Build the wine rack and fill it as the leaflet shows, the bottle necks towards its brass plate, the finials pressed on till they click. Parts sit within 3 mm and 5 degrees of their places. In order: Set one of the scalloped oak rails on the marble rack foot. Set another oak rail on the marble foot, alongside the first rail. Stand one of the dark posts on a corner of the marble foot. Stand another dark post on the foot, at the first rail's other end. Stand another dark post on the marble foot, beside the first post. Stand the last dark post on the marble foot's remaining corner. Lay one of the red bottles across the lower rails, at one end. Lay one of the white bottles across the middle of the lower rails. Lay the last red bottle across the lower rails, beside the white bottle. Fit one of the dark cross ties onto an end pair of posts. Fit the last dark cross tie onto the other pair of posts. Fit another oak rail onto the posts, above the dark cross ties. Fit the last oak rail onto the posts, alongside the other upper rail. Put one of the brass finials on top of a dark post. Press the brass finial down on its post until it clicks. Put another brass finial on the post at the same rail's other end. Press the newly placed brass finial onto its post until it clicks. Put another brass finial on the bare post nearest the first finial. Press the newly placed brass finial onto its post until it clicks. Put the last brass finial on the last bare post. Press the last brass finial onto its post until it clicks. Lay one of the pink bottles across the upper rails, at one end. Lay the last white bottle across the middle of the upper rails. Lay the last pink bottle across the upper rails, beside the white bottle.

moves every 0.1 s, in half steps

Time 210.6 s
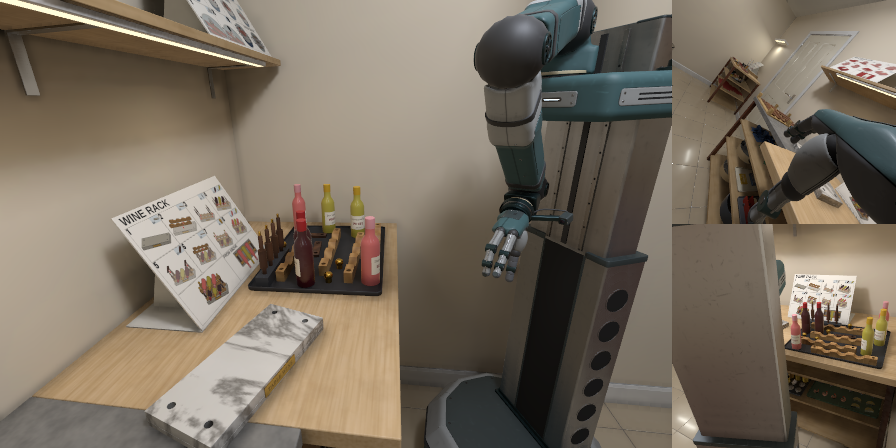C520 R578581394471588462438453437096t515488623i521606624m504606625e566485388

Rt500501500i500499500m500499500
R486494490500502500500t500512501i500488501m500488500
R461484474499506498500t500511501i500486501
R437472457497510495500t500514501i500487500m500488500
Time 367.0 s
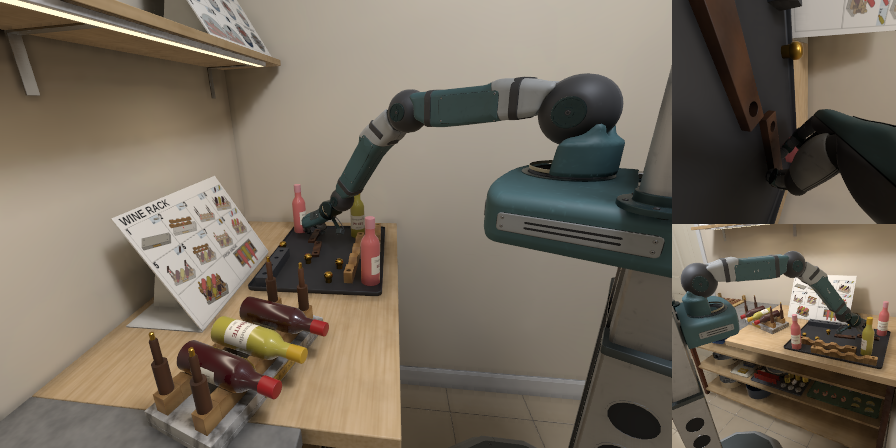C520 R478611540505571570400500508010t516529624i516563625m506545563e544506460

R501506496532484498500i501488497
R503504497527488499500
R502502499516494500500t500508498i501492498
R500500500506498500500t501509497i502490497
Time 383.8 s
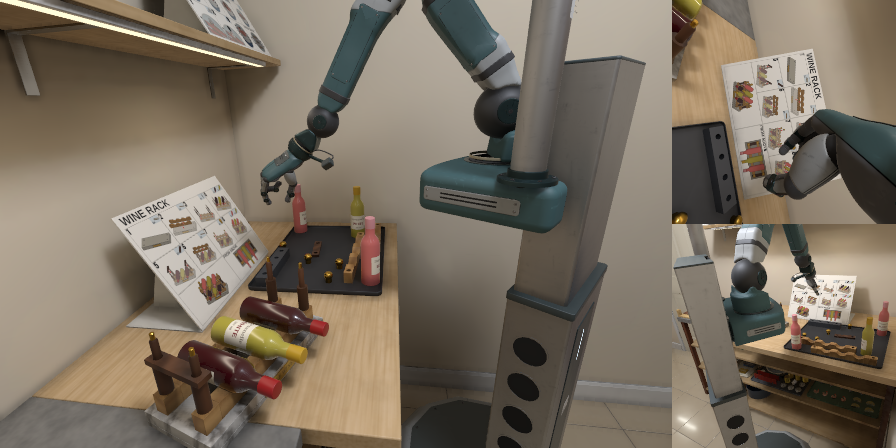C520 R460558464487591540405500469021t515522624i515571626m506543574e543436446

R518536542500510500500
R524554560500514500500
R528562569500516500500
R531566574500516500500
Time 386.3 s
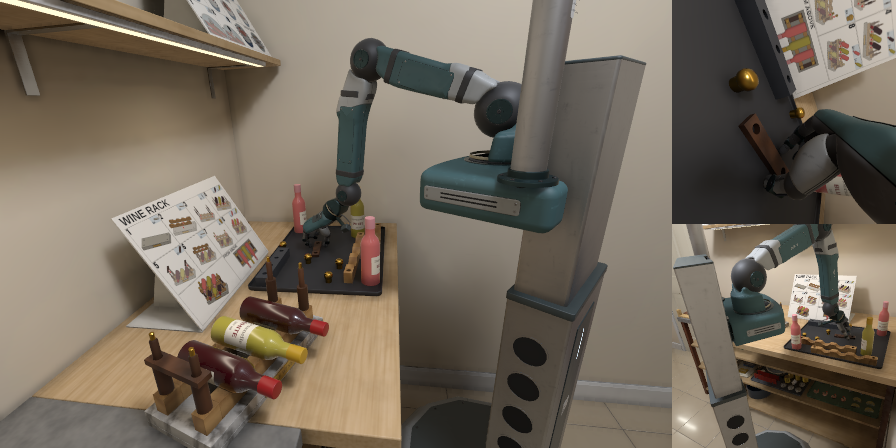C520 R480611511503591542400500507022t515521624i515572625m506544574e523475481

hold
Rt500506500i500494500
Rt500502500i500497500
Rt501507499i501492499m500500498
Rt502512498i502487497m500500497
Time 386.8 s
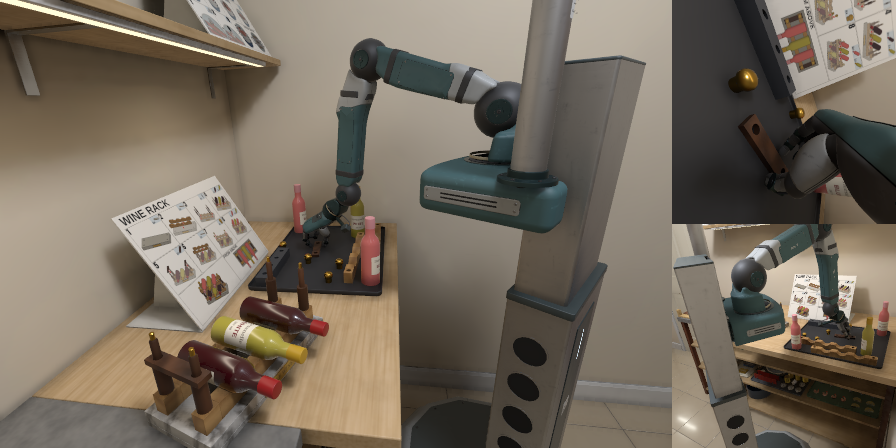C520 R480611511503591542400500507015t515525624i515568625m506543573e523476480

Rt502514497i502486496m500500497
Ri501489497m500500497
Rt501510498m500500497
Rm500500497
Ri502490498m500500497
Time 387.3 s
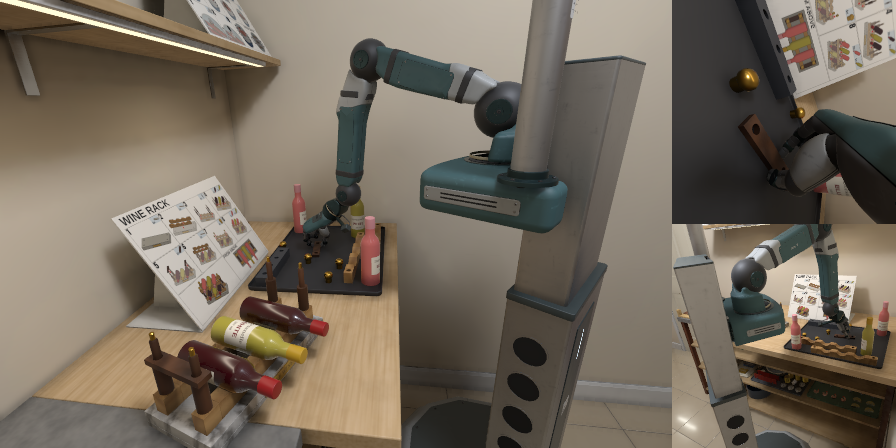C520 R480611511503591542400500507009t515530624i515564624m506543569e523476480

R502500500t502510497m500500497
R502482500
R501458496t501511497i501488497m500500497
R503438488t500507499i500492498
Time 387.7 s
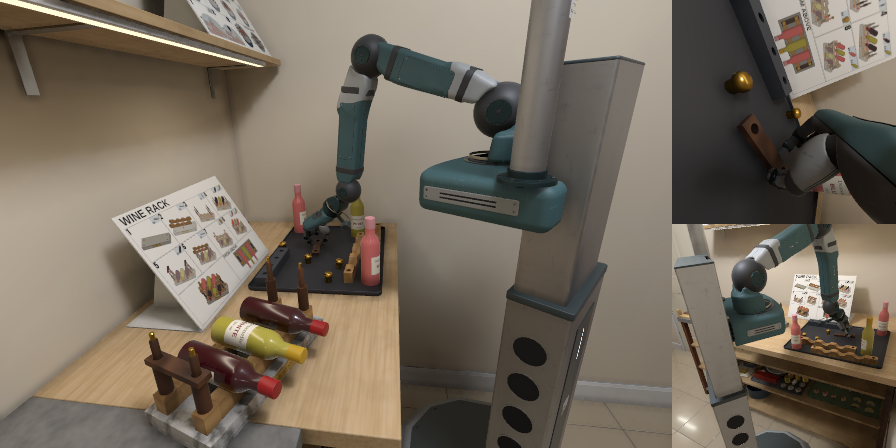C520 R481607511503591542400500507009t515530624i516564625m506544566e524472480

R509440480t500503500i500495499m500501498
R513478474498498500500t501505499
R513522472498498500500t501507498i501494498
R509544482t501506499i501495499
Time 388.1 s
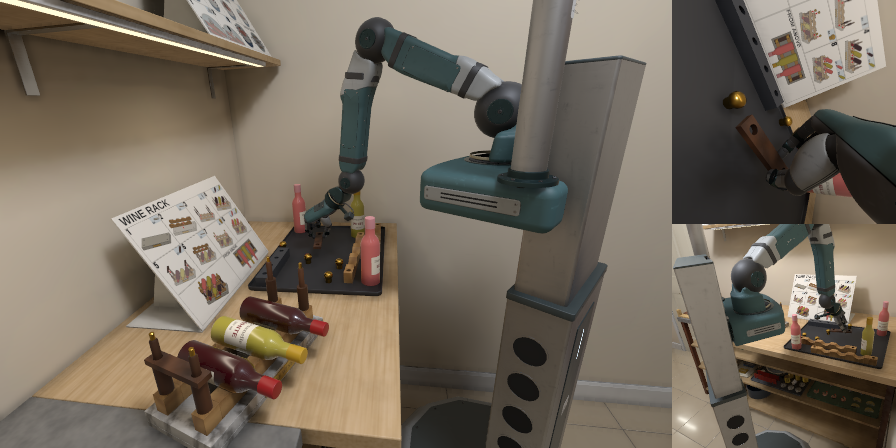C520 R483602506502591541400500505010t515529624i516564625m506544564e526466477

R504540493t500505499
R500524498i500495499m500500501
Rt500504499
hold
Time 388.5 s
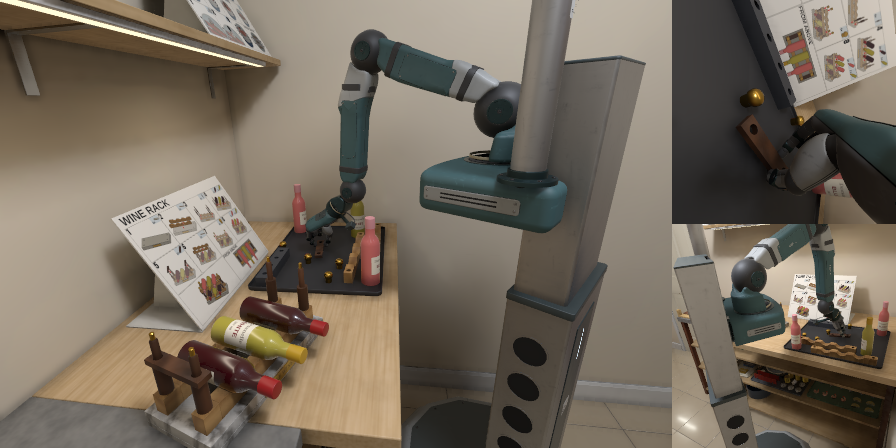C520 R483608505502591541400500505010t515529624i515564625m506544564e524471478

hold
R500510500
R500522500502498500500
R500520500510490501500
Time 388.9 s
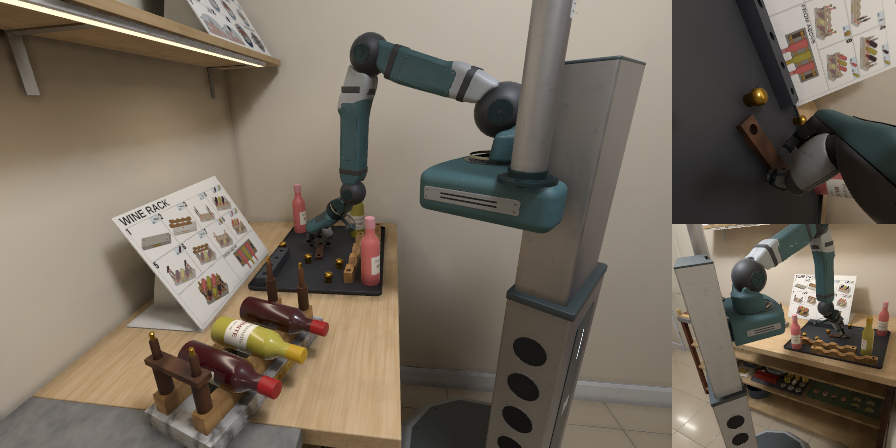C520 R483610505502591541400500505010t515529624i515564625m506544564e523473478

R502512499518482501500
R503506495527478501500
R503506495529476501500t501506498i501494498
R503506495530476504500t501507498i501492498
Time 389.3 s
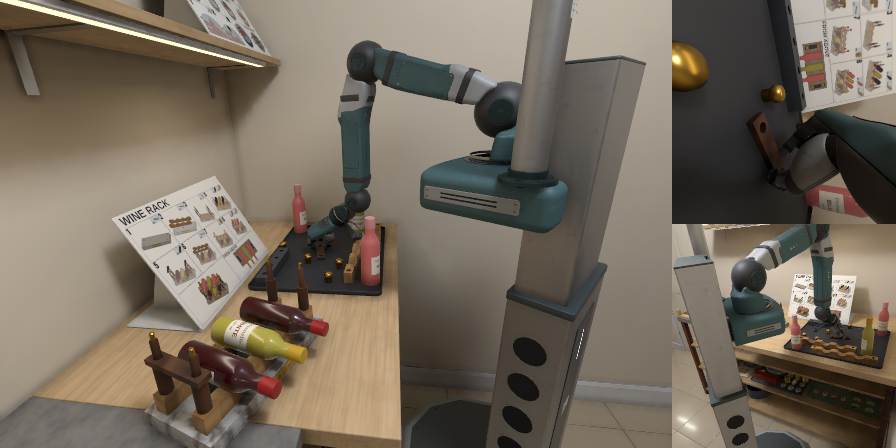C520 R483611505494583556401500490010t515529624i515564625m506544564e521478478

R503506497531478506500t501508498i502491498m500501499
R505504497531480506500t501510498i502490497
R503504497526484505500t501511498i502489497
R502504499515490504500t501511497i502488496
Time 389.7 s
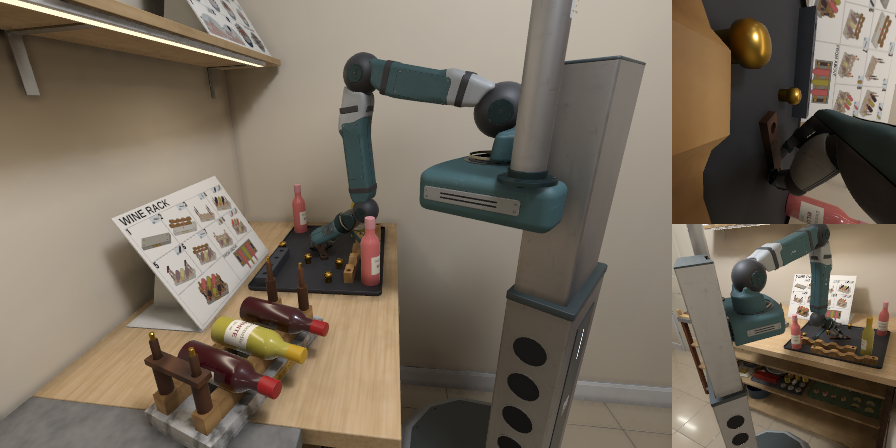C520 R483611504483569570403500476010t515529624i516563625m506545563e518484478

hold
hold
R500502500500500500500i501489497
R500496500
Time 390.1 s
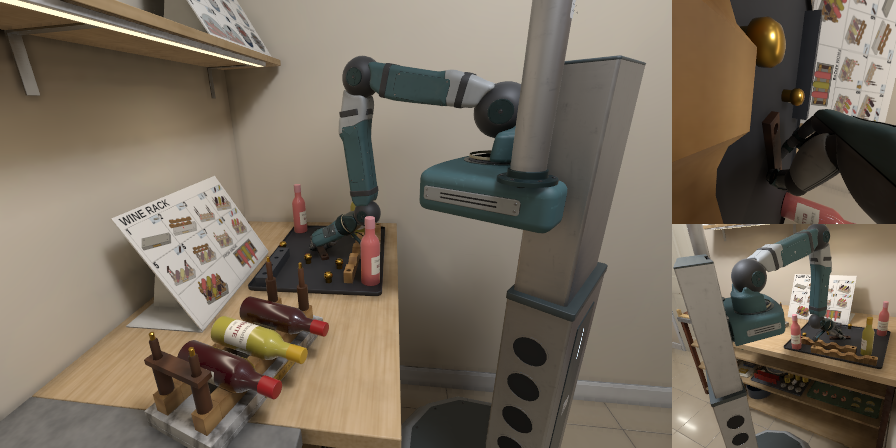C520 R483611504481567572403500475010t515529624i516563625m506545563e518485478

R500472500
R500444500t501509498i501491498m500500499
R500424500t501505499i501494499
R500414500t501504499i501495499m500500501
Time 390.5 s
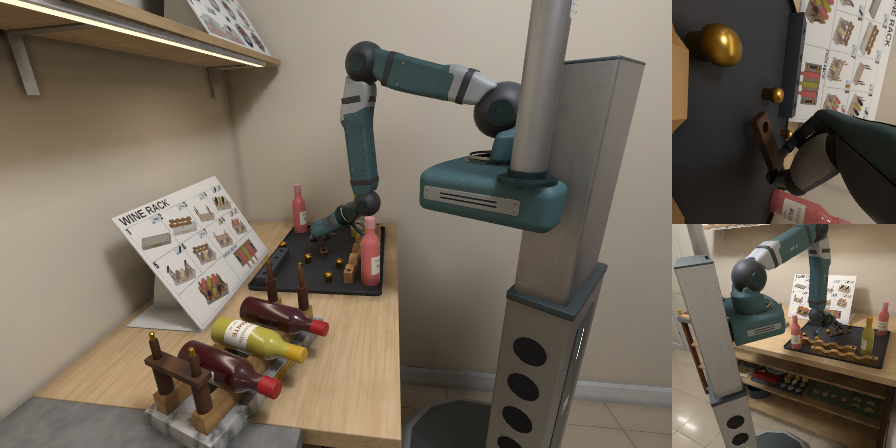C520 R483602504481567572403500474010t515529624i515564625m506545562e521475476

R500410502t500504499
R500410500m500499502
R500404492500498500500
R497402481500496500500
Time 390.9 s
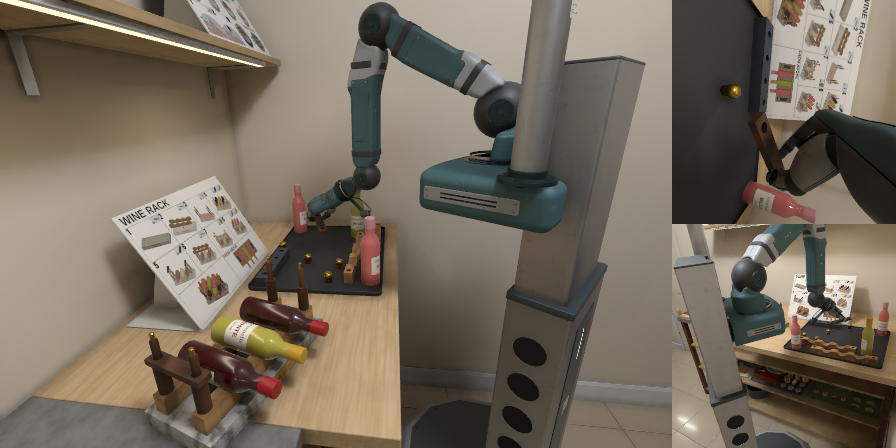C520 R483582503480567572403500474010t515529624i516564625m506544564e530456471

R495410455502490500500t500505499
R491426432502484500500t501507499i501493498
R488450412502478500500t500505499i500495498
R487470399502474500500t501507498i501494498m500501499
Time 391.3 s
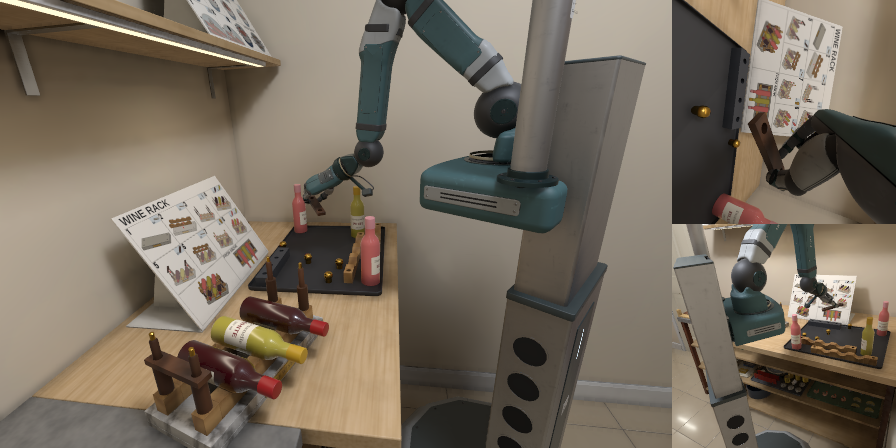C520 R481566490472566570407500463010t515529624i516564625m506544564e539442459

R486482395502472500500t501508498i501492498
R484486393502472500500t501509498i501491498
R483486390501472502500t501510497i501489497m500500499
R483486388501472502500t501512497i501488496
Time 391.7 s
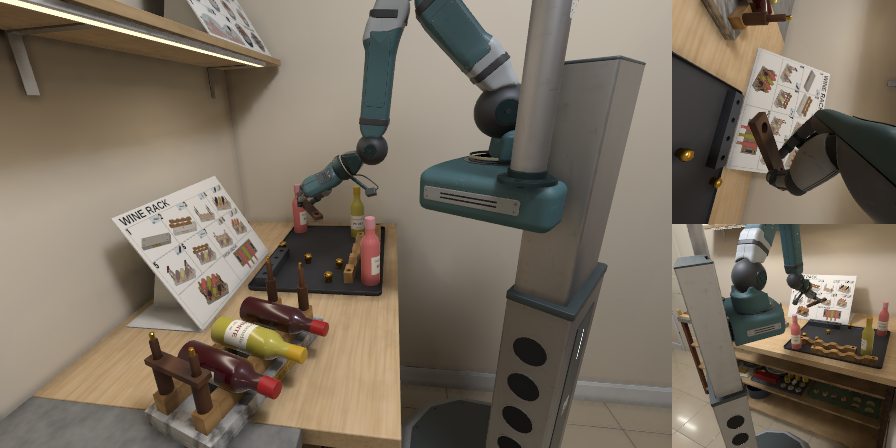C520 R478562468459564564416500446010t515529624i515563625m506545563e539439449

R483486388501470502500
R483486388501470502500
R483486388501470502500i502489497
R483486388501472502500
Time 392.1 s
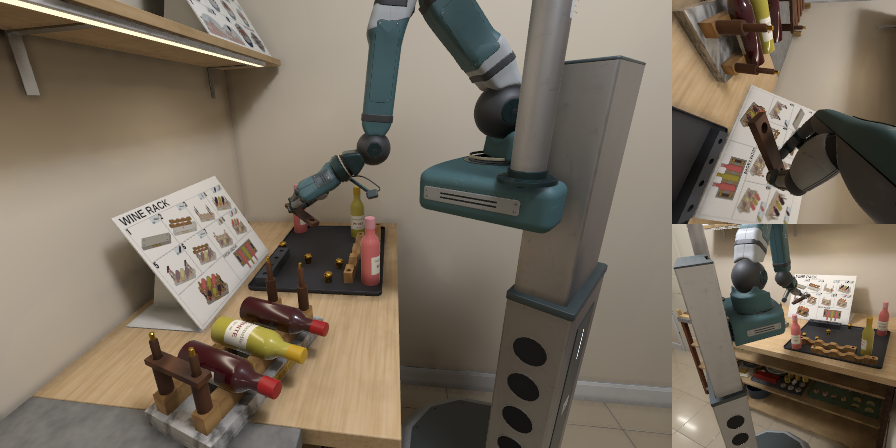C520 R474559446445563556429500430010t515529624i515563625m506545563e541437438

R483486388500472502500
R485486389500472502500
R485484389501472502500
R485488389501474502500
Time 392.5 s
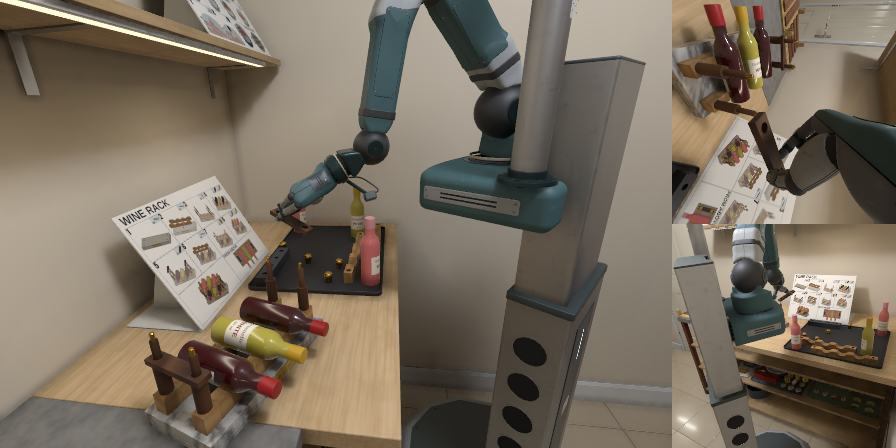C520 R470556424435561545444500417010t515530624i516563625m506545563e543436430

R485510399500476502500
R487536414500480502500
R493552447
R498550475
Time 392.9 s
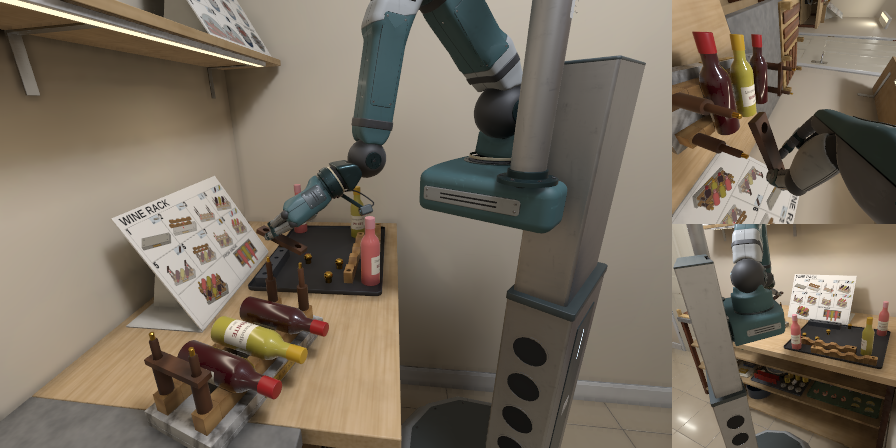C520 R467561407429560536455500411010t515530624i516563625m506545563e538441422

R502530492t501509497i501490497
R503512497t501505499i501494499
Rt500504499i500496499m500500501
hold
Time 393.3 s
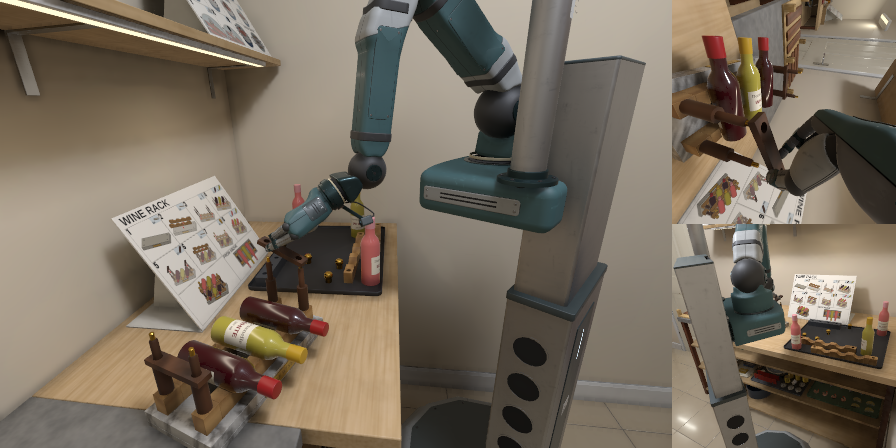C520 R467565406428560535455500411010t515529624i516564625m506545563e534445420

Rm500500502
hold
R501500502497502495500
R502502507493508488500
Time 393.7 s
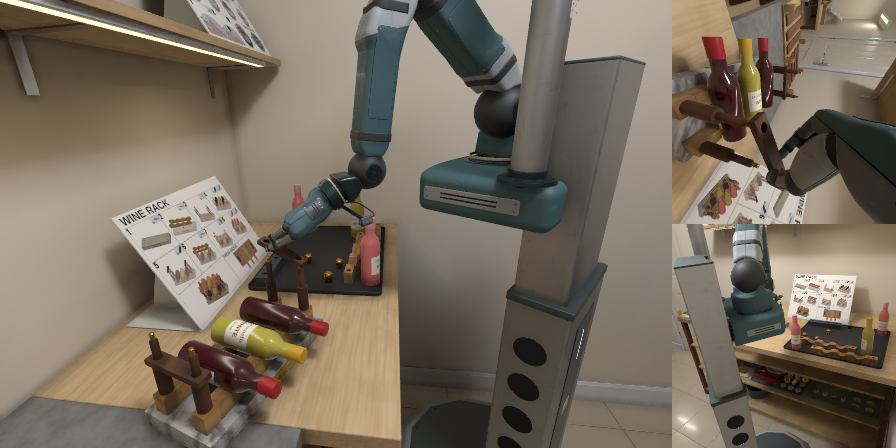C520 R467566406430561535455500411010t515529624i515564625m506545564e534444420

R502504509490510483500
R502508507491510485500
R501510504494508490500
R501512502497504495500
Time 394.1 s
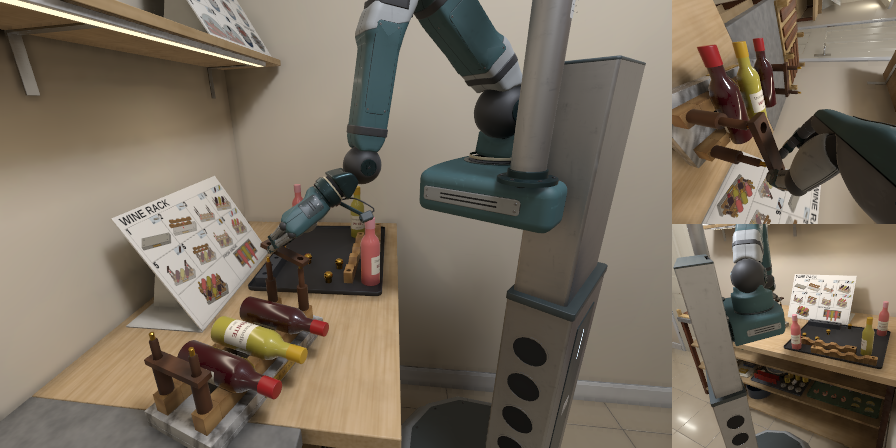C520 R468567408438570536449499414010t515529624i515564625m506545565e535443422

R500512500
R499512498
R495508495500498500500
R494504490
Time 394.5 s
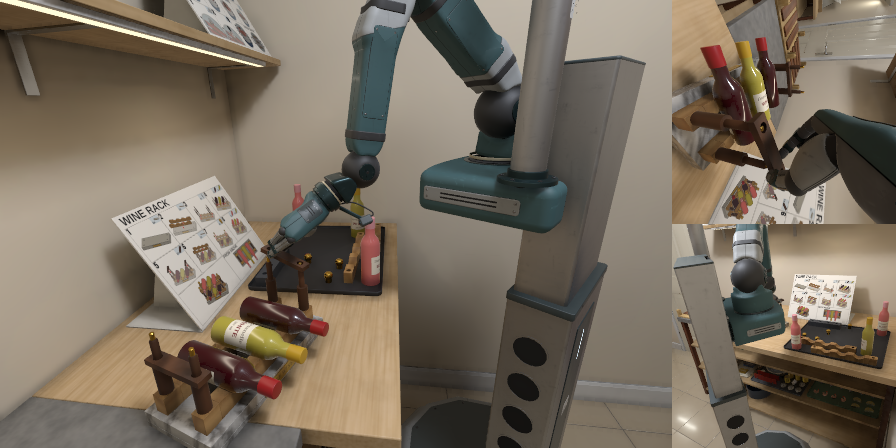C520 R468570407439571536449499414010t515529624i515564625m506545565e534445421

R496500493
R499500496
hold
R500500500
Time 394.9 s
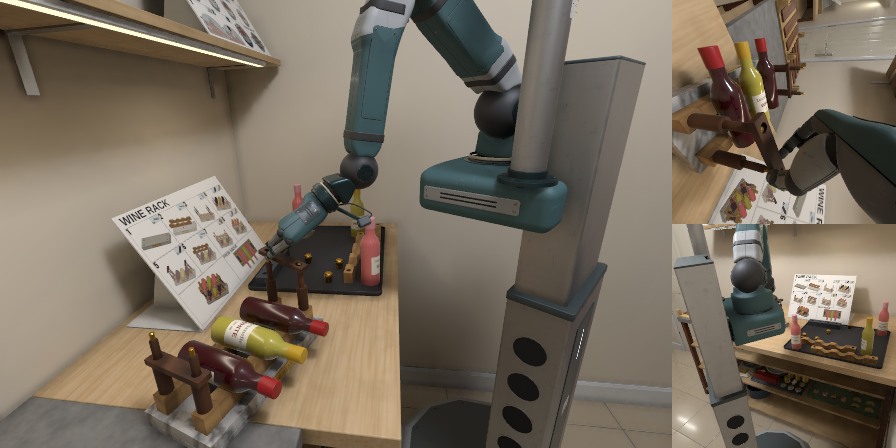C520 R467570406439571535449499414010t515529624i515564625m506545565e533445420

hold
R500500500499502498500
R500502502494506490500
R498506501489512485500
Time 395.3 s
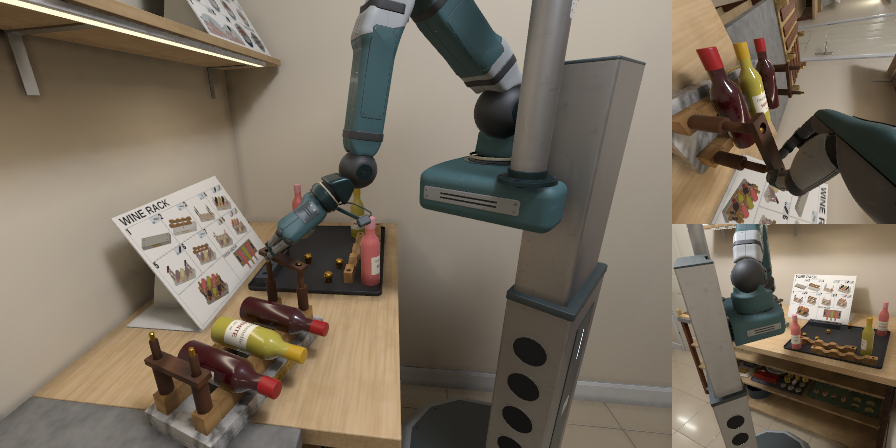C520 R467570406441573535448499415010t515529624i515564625m506545565e534445421

R498506501488514484500
R496506501488514484500
R496506501489512485500
R498504500492508490500
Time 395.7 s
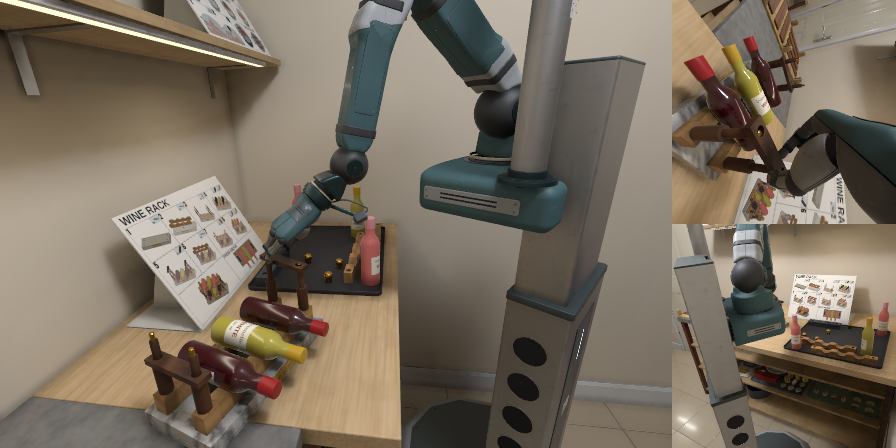C520 R467572406454582534439499421011t514529624i515564625m506545565e534444421

R500500500497504495500
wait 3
Rt501502500i500498500
Rt500501500i500499500
Rt500498500i500502500
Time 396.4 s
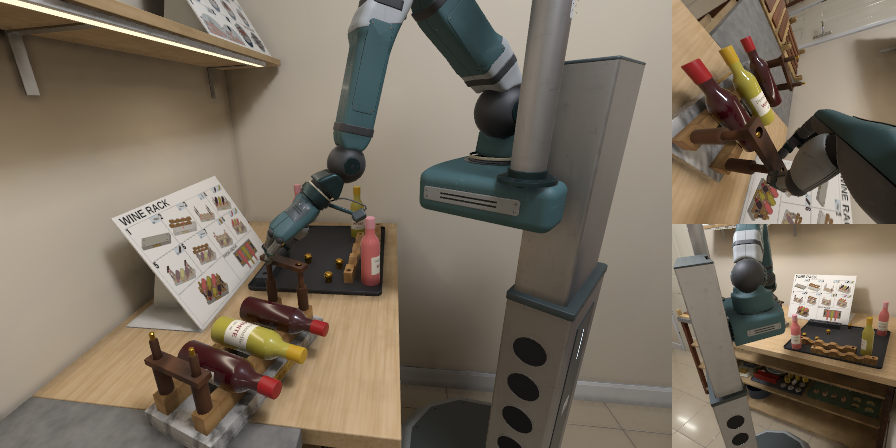C520 R467572406456583533438499422012t513528624i515564625m506545565e534444422

Rt500496500i500504500
Rt501493500i500507500m500500502
Rt501495500i500506500m500498504
Rm500499503
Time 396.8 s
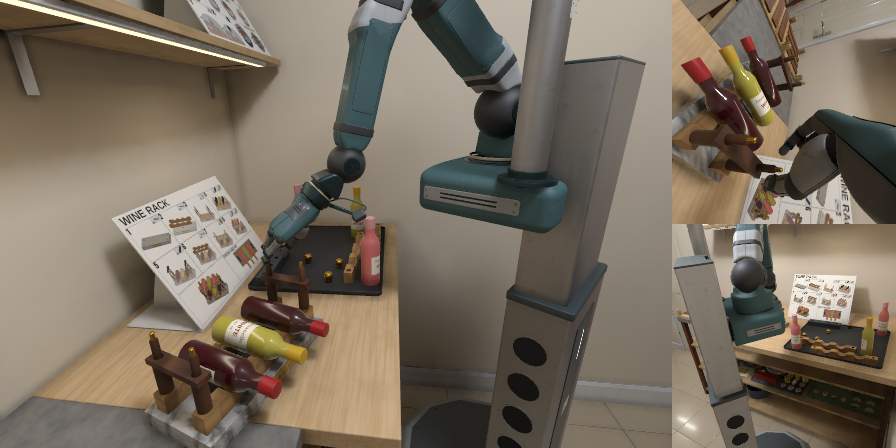C520 R467572406456583534438499422021t514522624i515571625m506544567e534444422

Rt501499500m500500506
Rm500500506
Rm500500502
Rm500500502
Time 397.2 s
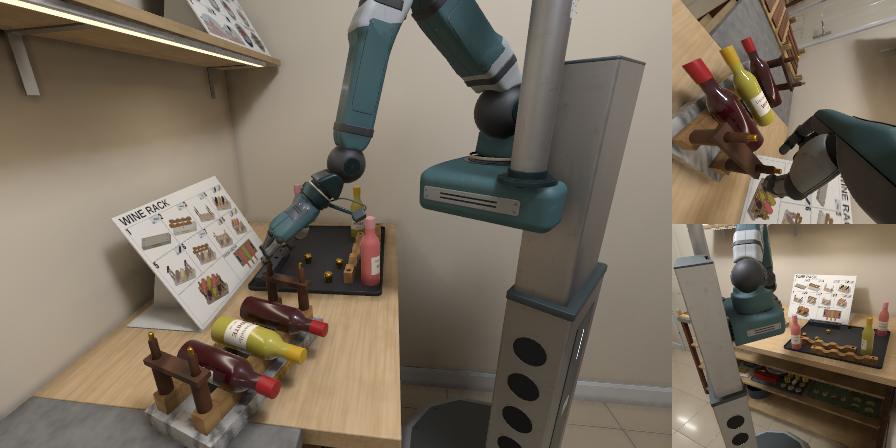C520 R467572406456583534438499422022t515521624i515572625m506543572e534444422

Rm500500502
Rm500500502
R500498500
R500476502
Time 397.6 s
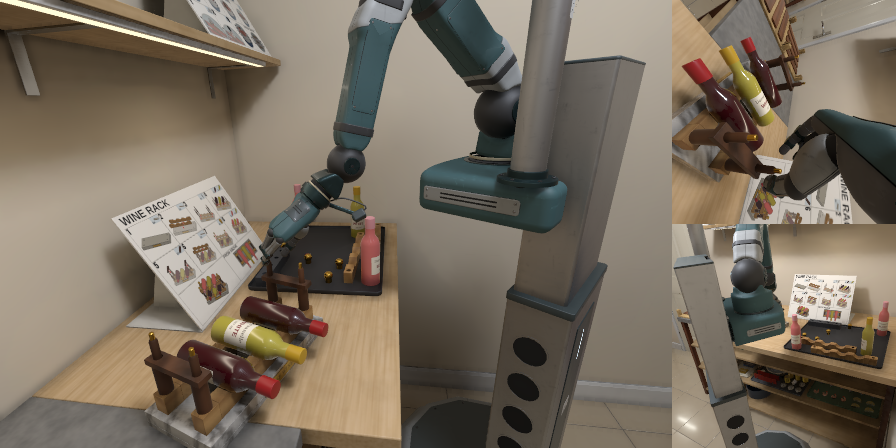C520 R467572406456583534438499422022t515521624i515572625m506543574e534444422

R499446504500502500500
R498436532499510498500
R497446569495520495500
R492474597493530494500
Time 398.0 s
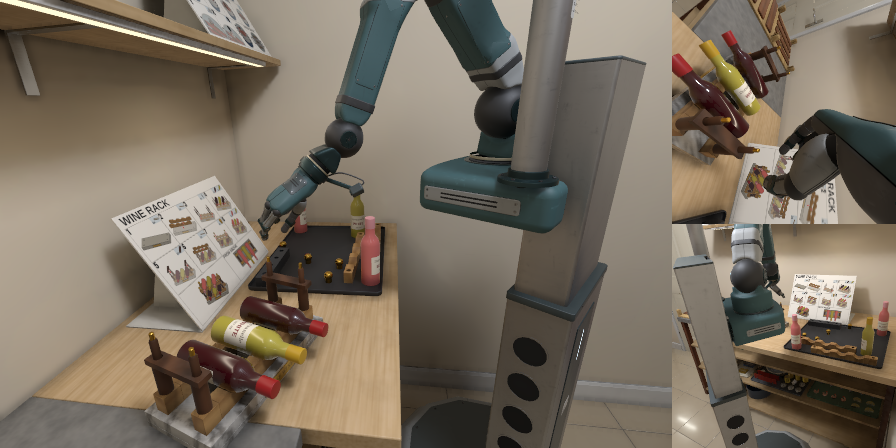C520 R466560415461585536430498428022t515521624i515572625m506543574e543436427

R490498611494534492500
R490510617494534492500
R492512620493536494500
R492512620493536494500
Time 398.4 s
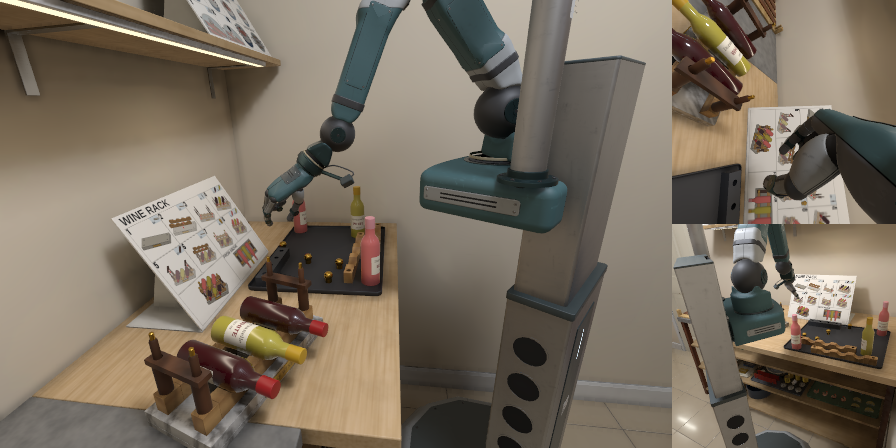C520 R465562439475589539415499448022t515521624i515572625m506543574e542436436

R492512618493534494500
R492510601495528495500
R497508578497522497500
R498504549498514500500
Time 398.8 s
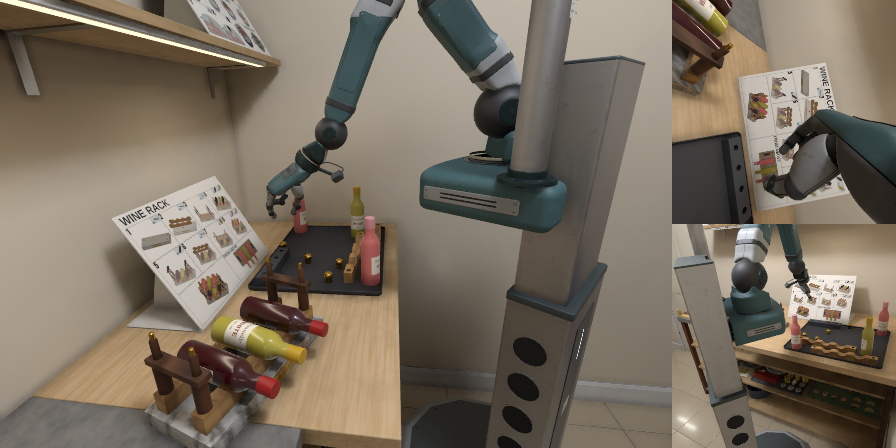C520 R465564457485591538406500465022t515521624i515572625m506543574e540438443

hold
hold
hold
hold
B495500500
